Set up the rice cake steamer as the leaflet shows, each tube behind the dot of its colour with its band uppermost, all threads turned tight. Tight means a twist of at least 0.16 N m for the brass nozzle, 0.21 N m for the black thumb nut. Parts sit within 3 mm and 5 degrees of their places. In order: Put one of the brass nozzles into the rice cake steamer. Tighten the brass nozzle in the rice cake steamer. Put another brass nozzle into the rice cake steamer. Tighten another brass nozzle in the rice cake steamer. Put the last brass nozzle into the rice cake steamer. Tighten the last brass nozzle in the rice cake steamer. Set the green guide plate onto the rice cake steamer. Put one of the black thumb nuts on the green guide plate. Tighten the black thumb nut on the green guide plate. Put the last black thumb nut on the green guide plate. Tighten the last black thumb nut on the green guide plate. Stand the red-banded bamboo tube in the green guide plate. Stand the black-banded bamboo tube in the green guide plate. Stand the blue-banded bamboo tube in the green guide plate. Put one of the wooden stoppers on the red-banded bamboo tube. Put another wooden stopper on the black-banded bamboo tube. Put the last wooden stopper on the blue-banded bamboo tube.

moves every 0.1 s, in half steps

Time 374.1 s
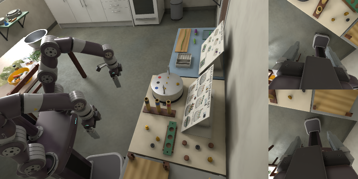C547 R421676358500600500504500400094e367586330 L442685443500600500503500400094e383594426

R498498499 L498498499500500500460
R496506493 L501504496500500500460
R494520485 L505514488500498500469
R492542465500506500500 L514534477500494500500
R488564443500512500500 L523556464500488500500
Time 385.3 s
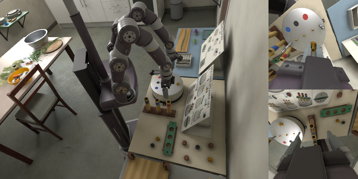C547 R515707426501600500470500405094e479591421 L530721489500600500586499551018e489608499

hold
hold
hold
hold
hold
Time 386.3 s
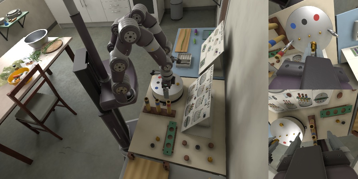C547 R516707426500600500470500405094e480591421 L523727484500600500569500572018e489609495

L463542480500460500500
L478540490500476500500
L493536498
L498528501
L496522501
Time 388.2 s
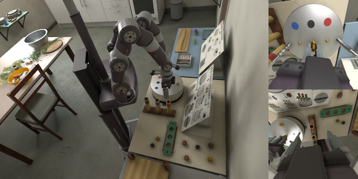C547 R516707426500600500470500405094e480591421 L520741481500600500558500582018e495619490

L498508499
L498508499
L498510501
L498510501
L498510501
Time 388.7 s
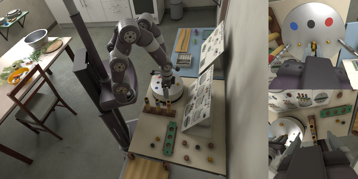C547 R516707426500600500470500405094e480591421 L520744481500600500558500582018e496621490

L498508501
L498506501
L498504501
hold
hold
hold
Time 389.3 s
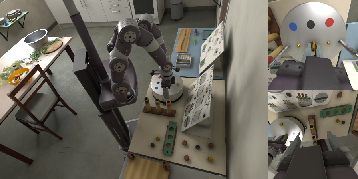C547 R516707426500600500470500405094e480591421 L520746481500600500558500582018e497623490

L498502501500548500500
L498502501500598500500
L498502501500618500500
L500502500500620500500
L500502500498620501500
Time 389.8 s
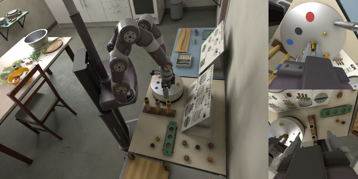C547 R516707426500600500470500405094e480591421 L520746481500600500599500516018e497623489

L500502500498620501500
L500502500500620500500
L501502502500620500500
L501502502500620500500
L502502499500618500500
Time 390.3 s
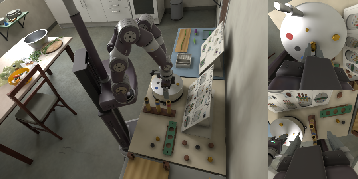C547 R516707425500600500470500405094e480591421 L519746481500600500557500418018e497623490

L502502499500620500500
L502502499500620500500
L502502499500620500500
L502502499500620500500
L502502499500620500500
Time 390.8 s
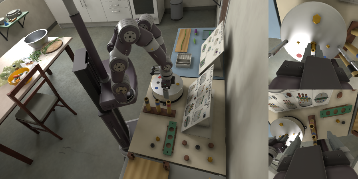C547 R516707426500600500470500405094e480591421 L519746481500600500452500412018e497623490

L502502499498620501500
L501502498498620501500
L501502498499618498500
L501502498499620498500
L501502498498620499500
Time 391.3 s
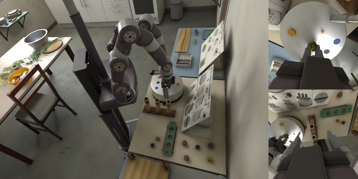C547 R516707426500600500470500405094e480591421 L520746482500600500400500505018e497623490

L499502498498620499500
L499502498500620500500
L499502498500620500500
L499502498499618498500
L499502498498620499500
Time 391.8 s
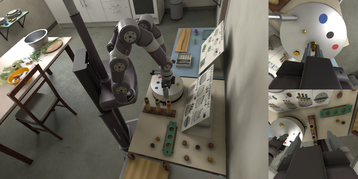C547 R516707426500600500470500405094e480591421 L520746481500600500460500592018e497623490

L499502498498604501510
L499502498500520500500
L498502501500430500500
L498498501500390500500
L498498501499382498500
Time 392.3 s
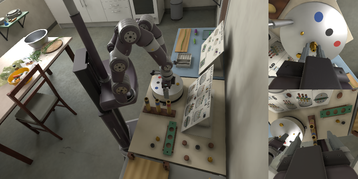C547 R516707425500600500470500405094e480591421 L520746481500600500456500590028e497624490

L496498501499380498500
L496498501500382500500
L498498501501382502500
L500498500500380500500
L498498501502380499500
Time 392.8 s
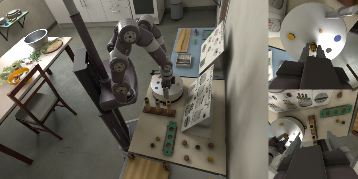C547 R516707425500600500470500405094e480591421 L520746481500600500400500499028e497623490

L496500501500382500500
L498500501500382500500
L498498501500382500500
L498498501500380500500
L498498501500380500500
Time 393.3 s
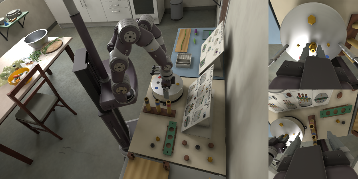C547 R516707426500600500470500405094e480591421 L520746481500600500458500409028e497623490

L498498501500382500500
L498498501500382500500
L498500501500380500500
L498500501500380500500
L498498501500382500500
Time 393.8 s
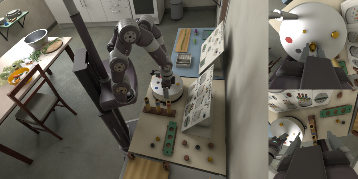C547 R516707426500600500470500405094e480591421 L520746481500600500563500423028e497624490

L498498501500382500500
L498498501499382498500
L498498501501382498500
L498498501502382499500
L498500501500380500500
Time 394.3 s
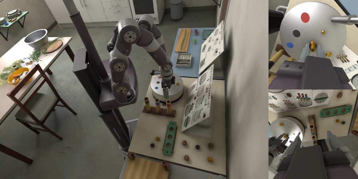C547 R516707426500600500470500405094e480591421 L520746481500600500597500523028e497623489

Re500502500 L498500501500380500500e508498500
L498498501500398500472
L498498501500480500500
R498498501 L498498501499570498500
L499498502499612498500
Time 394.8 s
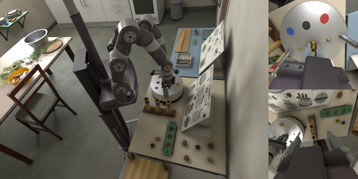C547 R516707425500600500470500405094e479591421 L520746481500600500581500559018e497623489

L499498502500620500500
L499498502500620500500
L501498502500620500500
L501498502500620500500
L501498502500620500500
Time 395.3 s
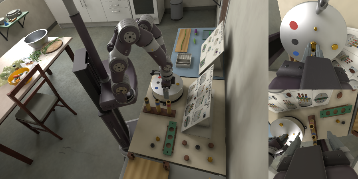C547 R516707425500600500470500405094e480591421 L519746481500600500588500453018e497623489

L502498501500620500500
L502498501500620500500
L502498501500618500500
L504498501500618500500
L504498501500620500500
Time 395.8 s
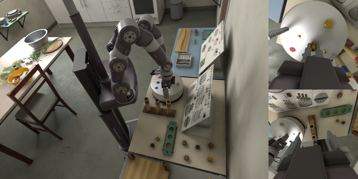C547 R516707426500600500470500405094e480591421 L519746481500600500496500400018e497623489

L504498499500620500500
L504498499500620500500
L503498497499620498500
L503498497498620499500
L503498497498620499500
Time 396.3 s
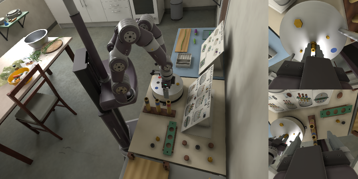C547 R516707426500600500470500405094e480591421 L519746482500600500408500461018e497623490

L501498498499618498500
L501498496499620498500
L501498496498620501500
L499498496498620501500
L499498496498620501500
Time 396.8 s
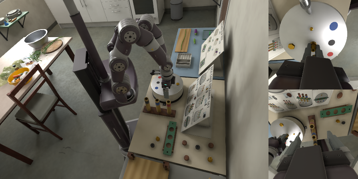C547 R516707426500600500470500405094e479591421 L520747482500600500425500566018e497623489

L499498496500620500500
L497498497498618501500
L498498499498610501500
L498498499500570500500
L498498499500526500500
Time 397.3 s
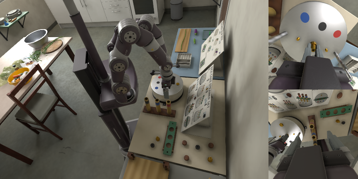C547 R516707425500600500470500405094e479591421 L520747481500600500512499599018e497624489

hold
hold
L498498499500450500510
L498498499500400500500
L498498501499382498500
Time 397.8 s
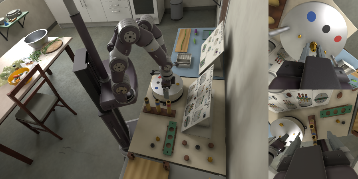C547 R516707425500600500470500405094e479591421 L520747481500600500477500597028e497624489

L499500502499380498500
L498500501500380500500
L498498501500380500500
L496498501500382500500
L496498501500382500500
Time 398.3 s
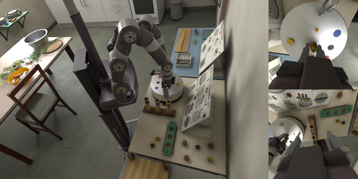C547 R516707425500600500470500405094e479591421 L520747481501600500402501522028e497624490

L498498501500380500500
L498498501500380500500
L498500501500382500500
L498500501500382500500
L498498501500380500500
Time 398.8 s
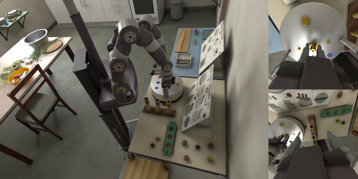C547 R516707425500600500470500405094e479591421 L520747481500600500438500421028e497624489

L498498501500380500500
L498498501500382500500
L498498501500382500500
Re500502500 L498498501500380500500e508498498
L498500501500382500500
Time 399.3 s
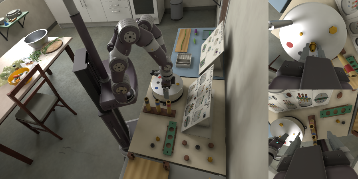C547 R516707426500600500470500405094e479591421 L520746481500600500544500410028e497623489

L498500501500382500500
L498498501500380500500
L498498501499380498500
L498498501501382498500
L496498501502382499500
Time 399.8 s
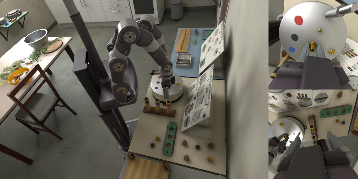C547 R516707426500600500470500405094e479591421 L520747481500600500600500501028e498623489

L498498501500380500500
L498498501500380500500
L499498502500398500472
L498500501500482500500
L498500501499570498500
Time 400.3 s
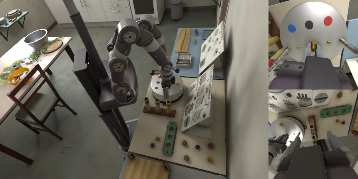C547 R516707425500600500470500405094e479591421 L520746481500600500568500573018e498623489

L498500501499612498500
L500500500500620500500
L500500500500620500500
L501500502500620500500
L501500502498620501500
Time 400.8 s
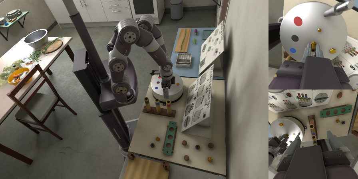C547 R516707425500600500470500405094e479591421 L520747481500600500596500474018e497624489

L501500502498620501500
L501500502500618500500
L502500501500620500500
L502500501500620500500
L502500499500618500500
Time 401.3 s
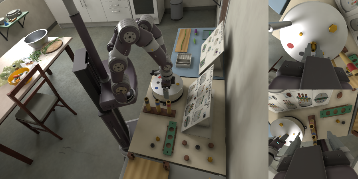C547 R516707425500600500470500405094e479591421 L519747481500600500518500402018e497624489

L502500499500618500500
L502500499500620500500
L502500499498620501500
L502500499498620501500
L501500498499620498500
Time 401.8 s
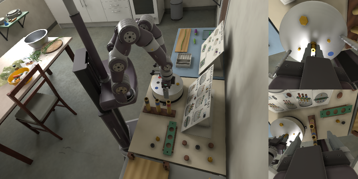C547 R516707426500600500470500405094e479591421 L519747482500600500419500441018e497624490

L501500498499620498500
L501500498498618501500
L501500498498618501500
L501500498498620499500
L499500498498620499500
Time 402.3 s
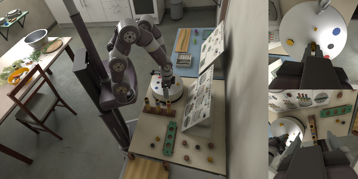C547 R516707426500600500470500405094e479591421 L520747482500600500412500548018e497624490

L499500498500618500500
L499500498500618500500
L499500498498620501500
L499500498498604501510
L499500498500522500500
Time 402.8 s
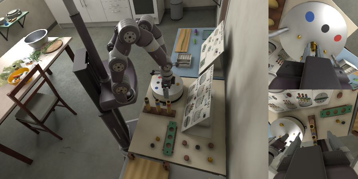C547 R516707426500600500470500405094e479591421 L520747481500600500492500600020e497624489

L498498501500438500500
L496498501499398498500
L496498501499388498500
L498498501500390500500
L498498501500390500500
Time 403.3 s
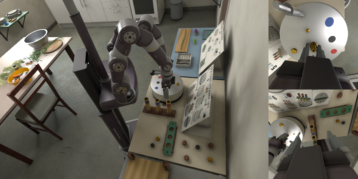C547 R516707425500600500470500405094e479591421 L520747481500600500426500568028e497624489

L498500501500390500500
L498498501500390500500
L498498501500390500500
L498498501500390500500
L498500501500390500500
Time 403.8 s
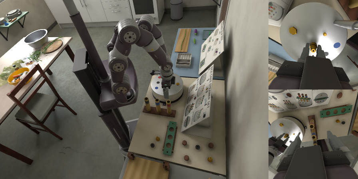C547 R516707425500600500470500405094e479591421 L520747481500600500404500471028e497624490

L498500501500390500500
L498498501500390500500
L498498501500390500500
L496498501500390500500
L496498501500406500472
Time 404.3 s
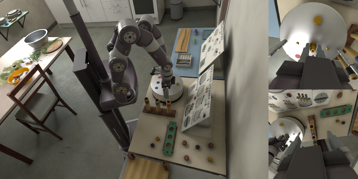C547 R516707425500600500470500405094e479591421 L520747481500600500477500403028e497624489

L498498501500484500500
L498500501500570500500
L498500501500610500500
L498500501500616500500
L498500501500616500500
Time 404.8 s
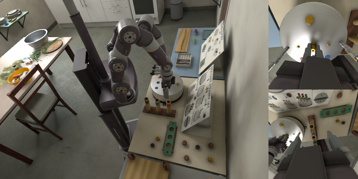C547 R516707425500600500470500405094e479591421 L520747481501600500433500426018e497624490

L500500500500616500500
L500500500500616500500
L500500500500616500500
L500500500500616500500
L501500502500616500500
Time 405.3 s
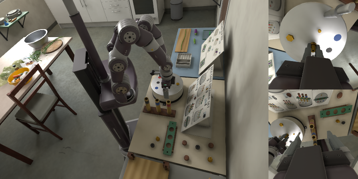C547 R516707426500600500470500405094e479591421 L520747481500600500401500515018e497624489

L501500502500616500500
L500500500500610500500
L500500500500570500500
L500498500500526500500
hold
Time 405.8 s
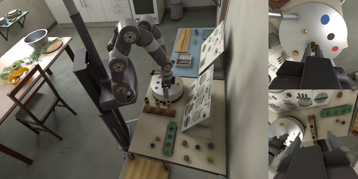C547 R516707426500600500470500405094e479591421 L520747481500600500446500584018e497624489

hold
L500498500500534500500
L500500500500568500500
L499500498498580501500
L499500498498574501500
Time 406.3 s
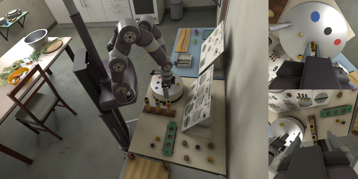C547 R516707426500600500470500405094e479591421 L520747481500600500482500598018e497624490

Re498500501 L500498500499546498500e508498498
L499498498499518498500
L498498499
hold
L498498499500500500518
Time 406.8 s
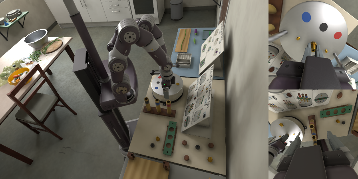C547 R516707426500600500470500405094e479591421 L520747481500600500503500600018e498624489

hold
hold
hold
L499498502
hold
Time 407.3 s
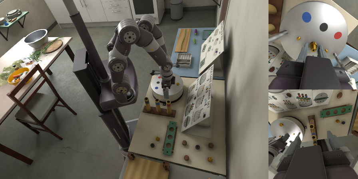C547 R516707425500600500470500405094e479591421 L520747481500600500503500600036e498624489

L498496501
L498490501
L496480501
L497464503500496500500
R498500501500500500460 L495450506500486500500
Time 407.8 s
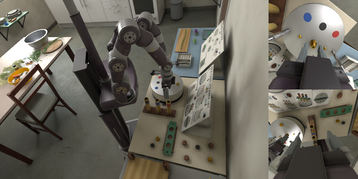C547 R516707425500600500470500405094e479591421 L520743481500600500502500600036e496620490

R496508493500498500460 L490450522500454500500
R492518479500496500460 L485456540500424500500
R487534462500484500481 L477466557501406502500
R484552444500468500500 L470476567501400502500
R479568427499452498500 L467482574501400502500
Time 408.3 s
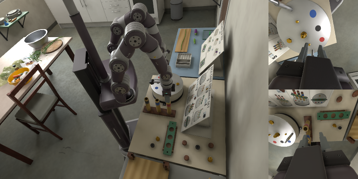C547 R514717415500600501487501401042e486595417 L515732495500600499431501573036e489610499

R471578417498442499500 L466484575502400501500
R459582416498440499500e549558433 L464486575502398501500e492490523
R449580419499442498500e536566423 L464486575502398499500e481482547
R440578424499446498500e530568410 L464484577500400500500e486492529
R434576430500448500500e516572399 L464484577501400502500
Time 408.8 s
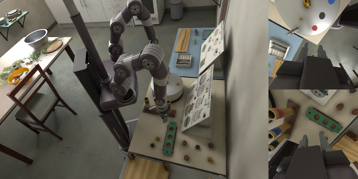C547 R501740394499600502539502408042e500611396 L506728515501600499401501487036e484604513

R436570431498454499500 L463484580501398502500
R435568440498460499500 L461486580502398501500
R447554453498468499500 L463486580502398501500
R461544466496476499500 L463486580502400501500
R478536481496486499500 L464486577501410502500
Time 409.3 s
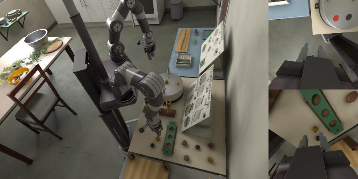C547 R488756380500600501565501424042e496629372 L496724536501600499452500412036e476601526

R491532492 L467488572501424502500
R498522499 L475492557502452501500
R498514501 L482494539502476501500
L490496522
hold
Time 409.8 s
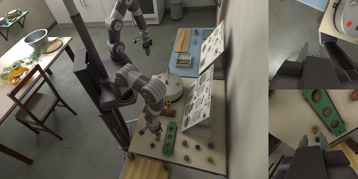C547 R487760380500600500565500424042e497635370 L492722547501600499482500402036e470599533

hold
hold
hold
hold
hold
L500500500
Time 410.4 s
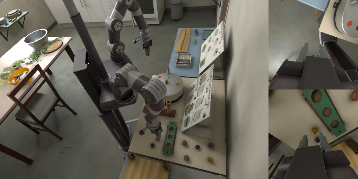C547 R488760380500600500566500424042e497635370 L492722547500600500481500402036e471600533

hold
hold
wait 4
R501508496
R502520491
R502534493
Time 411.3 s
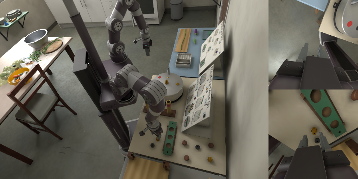C547 R488762379500600500565500424042e497637369 L492722547500600500481500402036e471600533

R501542496500498500500
R499534498
R498522501
R498510501
hold
